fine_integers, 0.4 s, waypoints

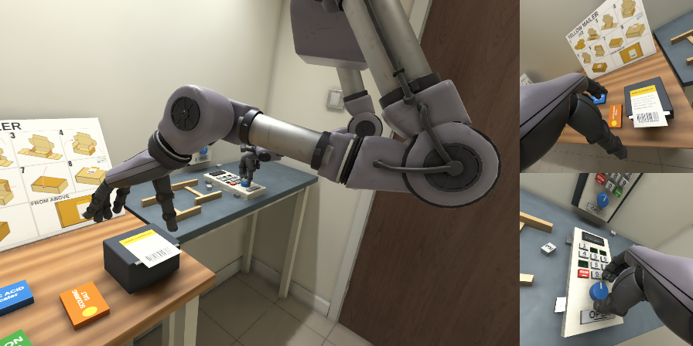R 240 -326 61, 0 0 -100, 60 -80 0, 44, tips 15 17 125, 23 76 125, 5 76 125, -11 40 66, -27 38 59. L 260 300 188, 0 0 -100, -100 0 0, 96, tips 15 12 123, 26 -105 124, 5 -106 125, -16 -106 122, -40 -102 103. Base. Camera -12 673 443, 19 -93 -32, -96 -24 13
24016,-32563,6087,29776,9925,37,4435,1468,1692,12485,2313,7626,12534,500,7627,12542,-1131,4004,6572,-2708,3774,5917,25994,29990,18795,22214,-22214,-2,9600,1504,1200,12308,2592,-10544,12443,500,-10622,12529,-1612,-10634,12168,-3973,-10204,10317,0,0,0

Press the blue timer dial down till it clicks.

25048,-34118,6149,29857,9811,-87,4425,1457,1705,12485,2267,7637,12530,500,7634,12538,-1156,4064,6518,-2737,3786,5932,25995,29989,18799,22218,-22209,-11,9600,1501,1197,12309,2592,-10542,12444,500,-10619,12530,-1611,-10633,12168,-3972,-10202,10318,-6,-22,-2
